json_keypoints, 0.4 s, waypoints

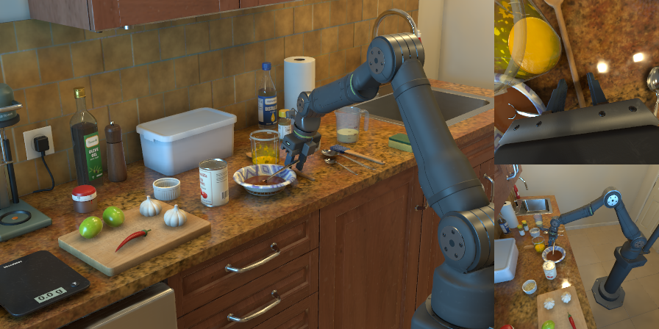R 707 -194 17, 34 -2 -94, -5 -100 0, 40. Camera -546 1115 725, 69 -62 -36, -68 -74 -3
{"arm": {"points": [665.9, -191.8, 130.0, 708.5, -163.9, 17.2, 705.7, -223.7, 17.3]}}

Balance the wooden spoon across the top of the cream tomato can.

{"arm": {"points": [665.6, -192.0, 129.3, 707.2, -183.9, 16.6, 706.3, -203.9, 16.6]}}
